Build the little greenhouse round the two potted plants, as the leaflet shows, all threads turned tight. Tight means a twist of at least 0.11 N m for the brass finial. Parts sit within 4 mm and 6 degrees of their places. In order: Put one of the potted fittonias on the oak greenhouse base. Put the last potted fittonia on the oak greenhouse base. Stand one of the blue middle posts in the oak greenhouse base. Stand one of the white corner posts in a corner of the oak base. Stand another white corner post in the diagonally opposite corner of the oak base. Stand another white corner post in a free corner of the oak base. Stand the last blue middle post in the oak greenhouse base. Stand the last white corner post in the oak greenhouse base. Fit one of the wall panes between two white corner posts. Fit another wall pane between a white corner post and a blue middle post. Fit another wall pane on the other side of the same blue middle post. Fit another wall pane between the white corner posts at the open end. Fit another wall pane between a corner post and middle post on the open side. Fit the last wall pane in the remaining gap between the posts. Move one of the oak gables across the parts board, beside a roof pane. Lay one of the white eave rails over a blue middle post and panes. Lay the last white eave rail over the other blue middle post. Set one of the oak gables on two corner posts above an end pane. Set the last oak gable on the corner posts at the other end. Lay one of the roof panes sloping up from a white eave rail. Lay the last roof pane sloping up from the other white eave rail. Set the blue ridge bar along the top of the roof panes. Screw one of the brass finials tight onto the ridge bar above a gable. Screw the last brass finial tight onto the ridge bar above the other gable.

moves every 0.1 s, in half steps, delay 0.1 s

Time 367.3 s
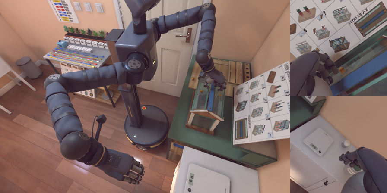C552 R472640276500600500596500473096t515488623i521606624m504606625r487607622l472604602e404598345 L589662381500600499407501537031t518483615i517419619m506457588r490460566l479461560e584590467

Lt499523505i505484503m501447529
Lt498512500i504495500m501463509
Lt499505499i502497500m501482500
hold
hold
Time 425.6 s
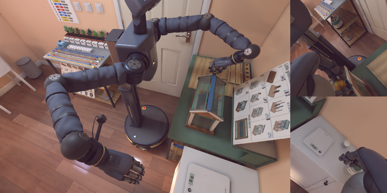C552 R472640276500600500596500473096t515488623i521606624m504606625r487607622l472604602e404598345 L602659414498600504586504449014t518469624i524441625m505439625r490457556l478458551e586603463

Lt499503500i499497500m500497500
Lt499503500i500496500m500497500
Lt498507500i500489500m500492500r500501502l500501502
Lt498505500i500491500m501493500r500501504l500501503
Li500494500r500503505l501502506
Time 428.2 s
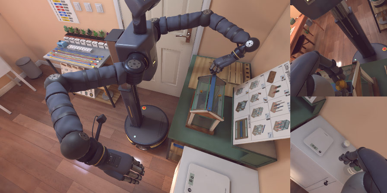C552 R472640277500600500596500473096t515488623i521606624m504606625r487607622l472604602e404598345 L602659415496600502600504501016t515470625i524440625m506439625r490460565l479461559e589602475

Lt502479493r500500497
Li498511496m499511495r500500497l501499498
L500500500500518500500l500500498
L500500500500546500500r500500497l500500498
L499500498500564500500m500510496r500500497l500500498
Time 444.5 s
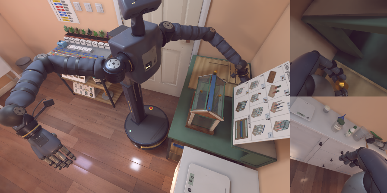C552 R407640292500600500577500436096t515488623i521606624m504606625r487607622l472604602e372598383 L669718416500600500438500579015t514469625i524441626m506439625r489457556l478458551e604634485

hold
hold
hold
L500496500
L500480500500498500500
L500458500500496500500
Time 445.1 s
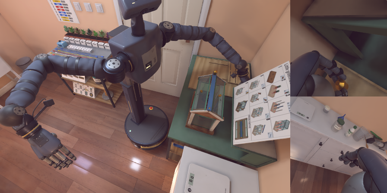C552 R407640292500600500577500436096t515488623i521606624m504606625r487607622l472604602e372598383 L669717416500600500438500579015t515469625i524441626m506439625r489457556l478458551e604635485

L497428500500494500500
L494406499500492500500
L493396498500490500500
L489394496498488501500
L483394496498486501500
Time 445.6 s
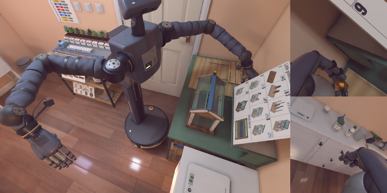C552 R406640292500600500577500436096t515488623i521606624m504606625r487607622l472604602e372598383 L668695416500600499433501574015t515469625i524441626m506439625r489457556l478458551e604625492

L478394492498486501500
L468398490501486502500
L459402488501484502500
L443414482498484501500
L428428479498484501500
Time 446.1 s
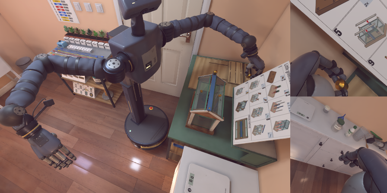C552 R407640292500600500577500436096t515488623i521606624m504606625r487607622l472604602e372598383 L659668413500600498423501563015t515469625i524441626m506439625r489457556l478458551e602616499

L414448475500484500500e497478505
L405466470500484500500e500480497
L399478466498484501500
L398482462498482501500
L400480458500482503500
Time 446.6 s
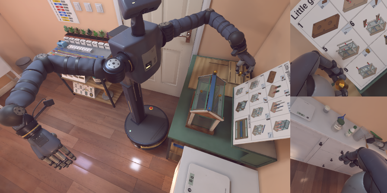C552 R406640292500600500577500436096t515488623i521606624m504606625r487607622l472604602e372598383 L635657406501600497414502551015t515469625i524441626m506439625r489457556l478458551e601611501

L404480453500484503500
L409480446498484501500e520476427
L412480441500484500500e520474411
L417480434500484500500e516472396
L420480428498484501500e508474384
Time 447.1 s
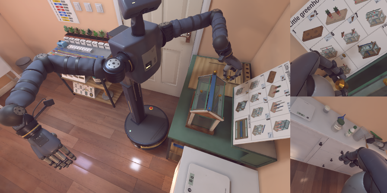C552 R407640292500600500577500436096t515488623i521606624m504606625r487607622l472604602e372598383 L610651392501600496407503536015t515469625i524441626m506439625r489457556l478458551e606606485

L426480423498484501500e501474382
L431480420500484500500e492476377
L434480417500486500500e482478378
L436480413498488501500e472478381
L437484412498488501500e459462388
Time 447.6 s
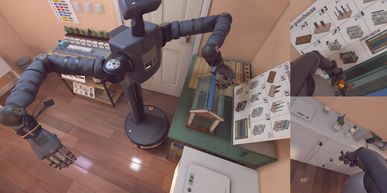C552 R407640292500600500577500436096t515488623i521606624m504606625r487607622l472604602e372598383 L591646371502600495403503522015t515469625i524441626m506439625r489457556l478458551e605599453

L439490413500488500500e450458396
L442502421499490498500e445464405
L451518431499492498500e449482420
L471532459498494501500
L491536486
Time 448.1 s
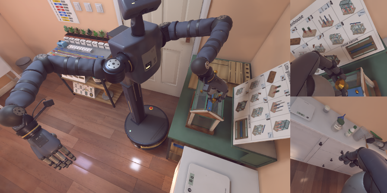C552 R406640292500600500577500436096t515488623i521606624m504606625r487607622l472604602e372598383 L577646351503600495401503513015t515469625i524441626m506439625r489457556l478458551e592591426

L501524502
hold
hold
hold
L499500498
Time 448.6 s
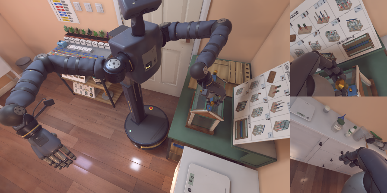C552 R407640292500600500577500436096t515488623i521606624m504606625r487607622l472604602e372598383 L576651349502600495401502512015t515469625i524441626m506439625r489457556l478458551e591594423

hold
hold
L503502500
hold
L500500500
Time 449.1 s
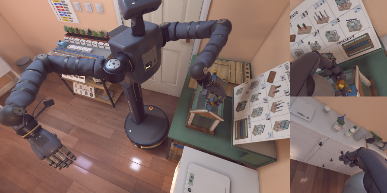C552 R407640292500600500577500436096t515488623i521606624m504606625r487607622l472604602e372598383 L576652349502600495401502512015t515469625i524441626m506439625r489457556l478458551e591594423

hold
hold
L503502503497500503500
L504506505492500509500
L506510508488500517500
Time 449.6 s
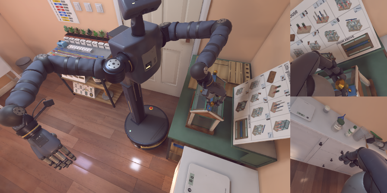C552 R406640292500600500577500436096t515488623i521606624m504606625r487607622l472604602e372598383 L576652349500600493401501512015t515469625i524441626m506439625r489457556l478458551e592594424

L509514508485498523500
L509516508484498524500
L509514508482500522500
L506510508487500519500i498510496m499505498
L504508505492500512500
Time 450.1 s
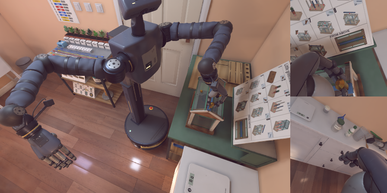C552 R407640292500600500577500436096t515488623i521606624m504606625r487607622l472604602e372598383 L577655351481596479402483513015t515469625i524441626m506439625r489457556l478458551e599601434

L501510502497500505500e505504509
L500512500
L497508497
L495504497
L495500497502500496500
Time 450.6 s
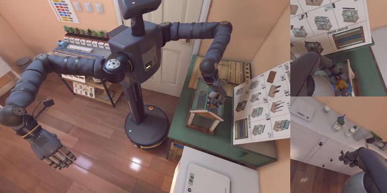C552 R406640292500600500577500436096t515488623i521606624m504606625r487607622l472604602e372598383 L577658350477595477403480513015t514469625i524441626m505439625r489457556l478458551e601603437

L495500497507500489500
L493500495512500483500
L493500495515500480500
L492500494515500477500
L492500496515500477500
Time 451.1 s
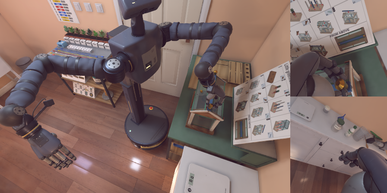C552 R406640292500600500577500436096t515488623i521606624m504606625r487607622l472604602e372598383 L576658350490598486401491512015t514470625i524441626m505439625r489457556l478458551e597601430

L493498498513500481500
L496498498510500487500
L500500500
L501502502500500497500
hold
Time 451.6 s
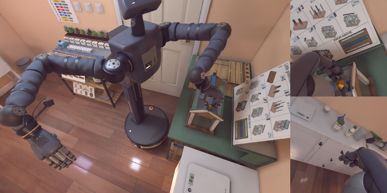C552 R406640292500600500577500436096t515488623i521606624m504606625r487607622l472604602e372598383 L576658349502600494401503512015t514469625i524441626m505439625r489457556l478458551e592598423

L501502502
hold
hold
L500502500500542500500t503483495i498511497e519488536
L501500502501584502500t503482494i498511496m500506498
L504500505501600502500
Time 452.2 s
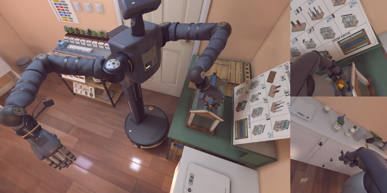C552 R406640292500600500577500436096t515488623i521606624m504606625r487607622l472604602e372598383 L575658349502600494403503523014t514469625i524441626m505439625r489457556l478458551e593597425

L503502503500602500500e544510591
L501502502500602500500
L500502500500600500500e527514574
L500502500498590501500e513494554
L501500502498578501500e501474530
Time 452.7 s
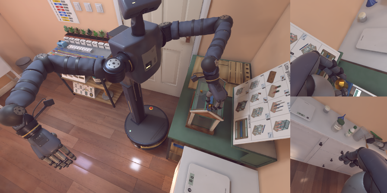C552 R407640292500600500577500436096t515488623i521606624m504606625r487607622l472604602e372598383 L576658350496600496459502591014t515468624i525441626m505439625r489457556l478458551e603599446

L503500500498572501500
L502500499498570501500
L503500500498570501500
L503502500500572500500
L502502499500580500500
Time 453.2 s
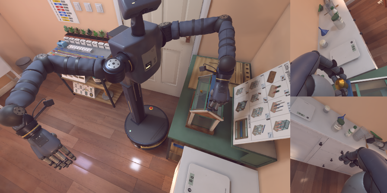C552 R406640292500600500577500436096t515488623i521606624m504606625r487607622l472604602e372598383 L576658350494600499526502597014t515468624i525441626m505439625r489457556l478458551e605603450

L500500500500590500500e488546442
L499500498500596500500
L500502497500600500500
Re500502500 L499502498500602500500e453512399
L500500500502604499500
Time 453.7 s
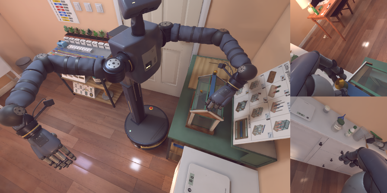C552 R407640292500600500577500436096t515488623i521606624m504606625r487607622l472604602e372598383 L576658350495600504589503546014t515468624i525440626m505439625r489457556l478458551e601615434

L500500500502604499500
L499500498502598499500
L500500500502564499500
hold
L503500503502504496500
